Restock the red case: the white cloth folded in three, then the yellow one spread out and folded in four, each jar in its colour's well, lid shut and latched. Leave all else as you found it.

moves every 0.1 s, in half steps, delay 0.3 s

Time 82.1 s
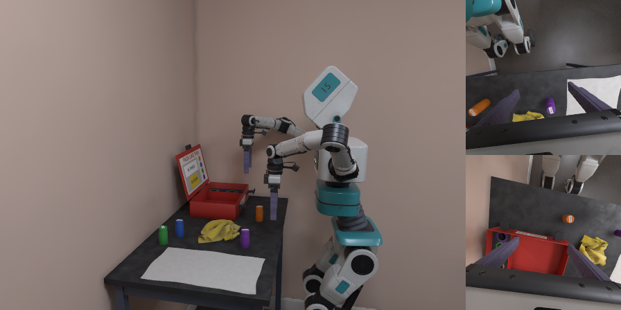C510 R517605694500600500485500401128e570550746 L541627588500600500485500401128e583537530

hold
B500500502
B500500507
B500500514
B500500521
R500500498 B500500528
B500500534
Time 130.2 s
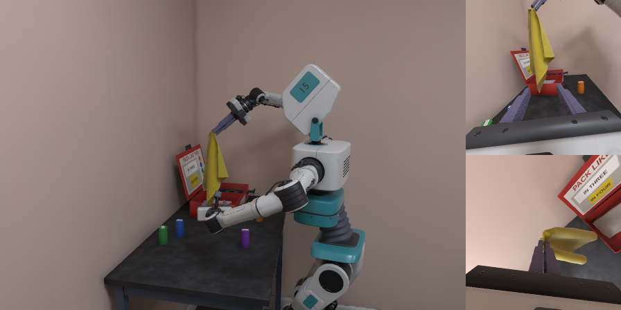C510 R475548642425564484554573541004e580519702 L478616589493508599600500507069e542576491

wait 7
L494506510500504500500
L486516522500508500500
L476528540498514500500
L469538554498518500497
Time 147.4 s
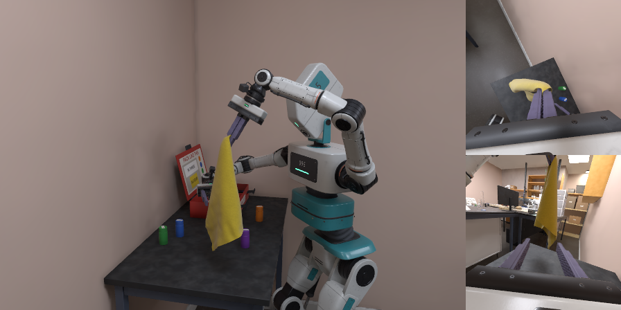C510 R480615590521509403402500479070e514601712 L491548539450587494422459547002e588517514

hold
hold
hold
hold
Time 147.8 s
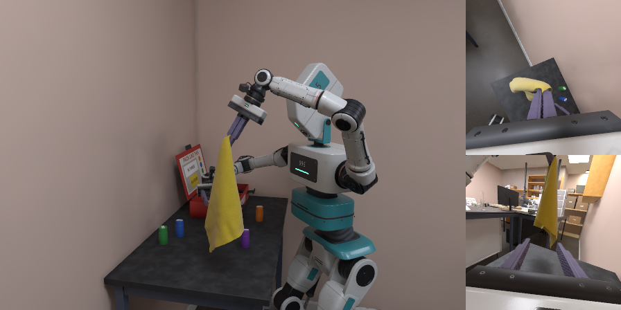C510 R480615590521509403402500479070e514601712 L491548539450587494422459547002e588517514

hold
hold
hold
hold
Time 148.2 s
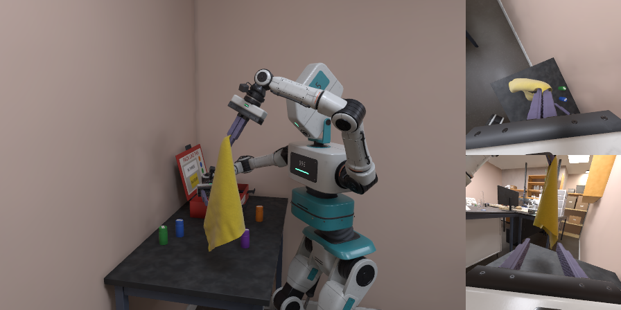C510 R480615590521509403402500479070e514601712 L491548539450587494422459547002e588517514

hold
hold
hold
hold
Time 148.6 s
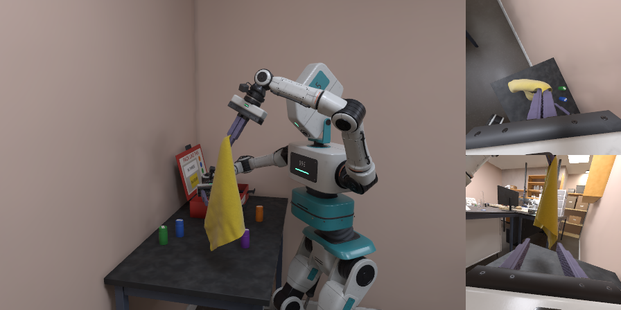C510 R480615590521509403402500479070e514601712 L491548539450587494422459547002e588517514

hold
hold
hold
hold
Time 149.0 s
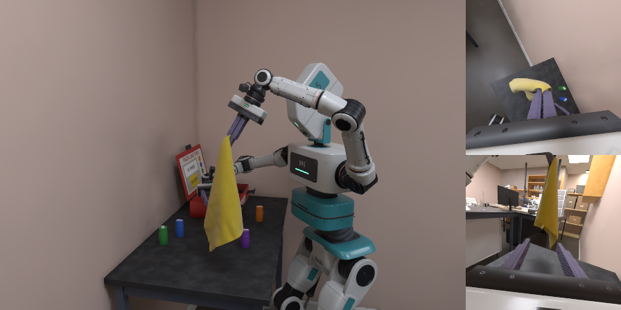C510 R480615590521508403402500479070e514601712 L491548539450587494422459547002e588517514

L500500500494508500500
L500500500488516500500
L498500500480528498500
L498500502472538498500
L496500502468546498500
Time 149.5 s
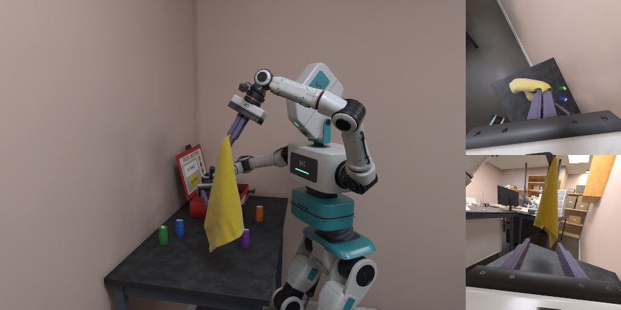C510 R480615590521509403402500479070e514601712 L491548539450586494424460552002e588517514

L498500502464550498500
L498500502464550500500
L496500502464548498500e504500498
L496500502464548498500
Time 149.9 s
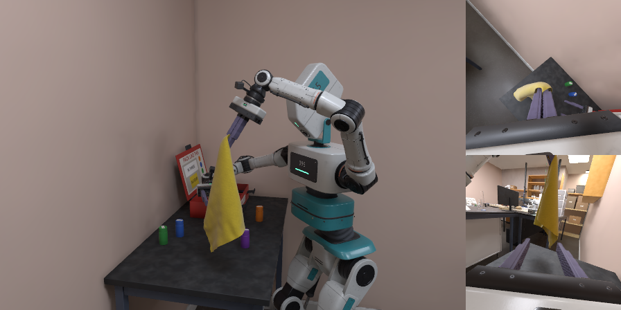C510 R480615590521509403402500479070e514601712 L490548539449585491444475579002e587518514

L496500502464550498500
L496500502464550496500
L496500500462548494500
L496500502460546494500
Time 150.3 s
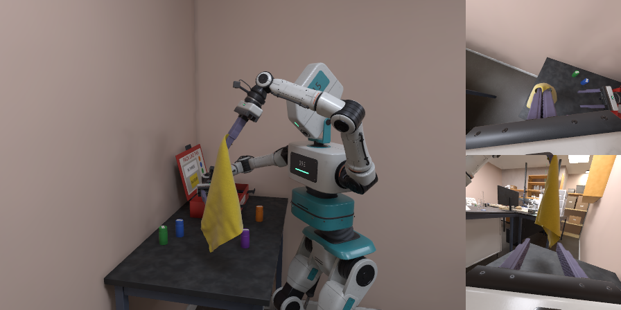C510 R480615590521508403402500479070e514601712 L490548540445583487478501597002e587519513

L498500502460546494500
L498500502460548494500
L498500502462548494500
L496500502462546492500e502498502
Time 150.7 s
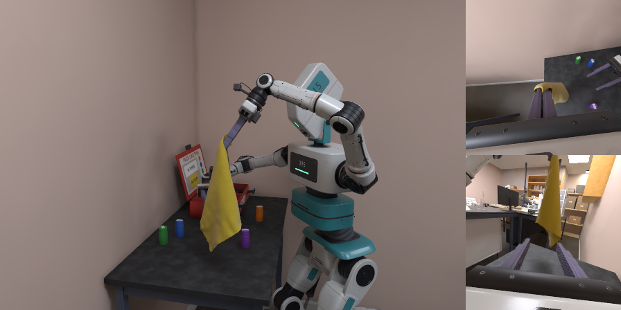C510 R480615590521509403402500479070e514601712 L489548540443581483514530594002e586519512

L496500502460546492500
L496500504460546492500
L498500502460544490500
L498500500458544490500
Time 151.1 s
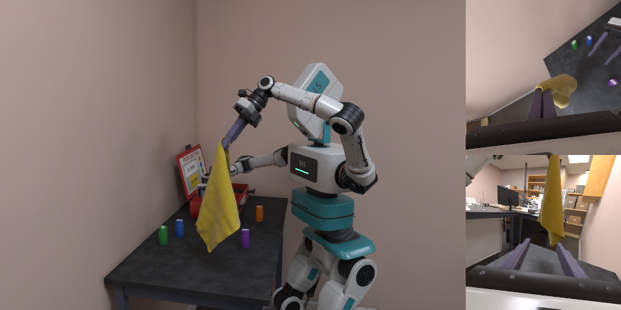C510 R480615590521509403402500479070e514601712 L488548540441578480547553571002e586519512

L496500502458544490500
L496500502458542490500
L498500502458542490500
L498500502458544490500
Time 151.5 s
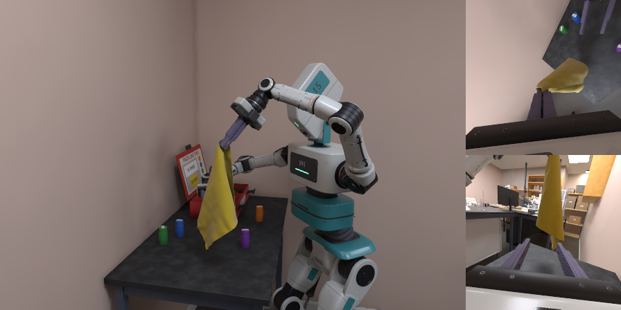C510 R480615590521509403402500479070e514601712 L488548541439575477569566531002e585520512

L496498502458544488500
L496500502456542486500e500496506
L496500502456540486500
L498498502456540486500
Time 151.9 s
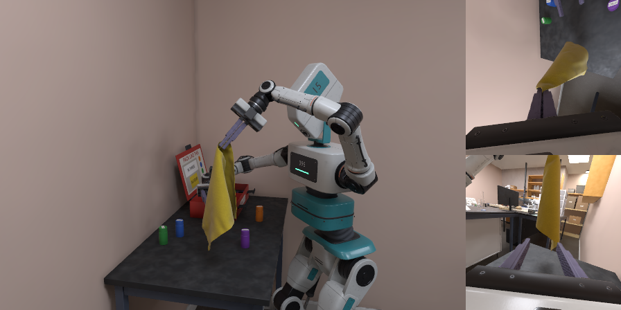C510 R480615590521509403402500479070e514601712 L487548541436572474576563486002e585520512

L498500502456540486500
L498500502456540486500
L496500502456540486500
L496500502456538486500
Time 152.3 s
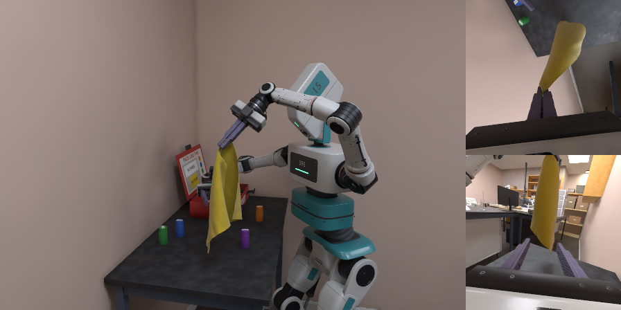C510 R480615590521509403402500479070e514601712 L486548542435569470571543444002e585520513

L496500502460534486500
L498500502470524490500
L500500502482516494500
L500500500492508498500
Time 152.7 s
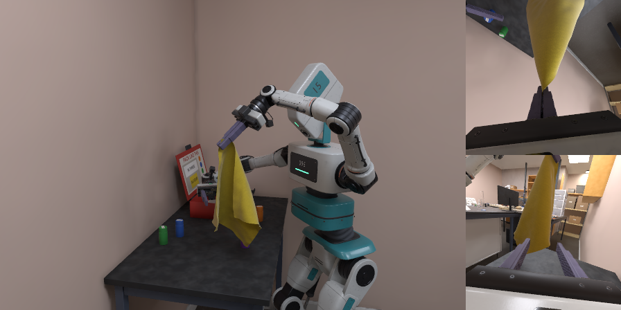C510 R480615590521509403402500479070e514601712 L486548542432566467553512416002e584520513

L500498500
L500500500
hold
hold
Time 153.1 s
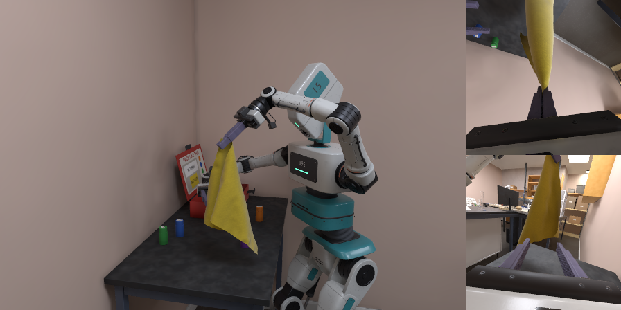C510 R480615590521509403402500479070e514601712 L485548542431564466544500410002e584520513

hold
hold
hold
hold
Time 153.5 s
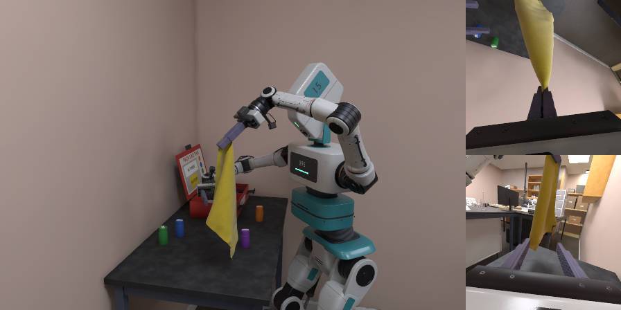C510 R480615590521509403402500479070e514601712 L485548542431564466544500410002e584520513

hold
hold
hold
hold
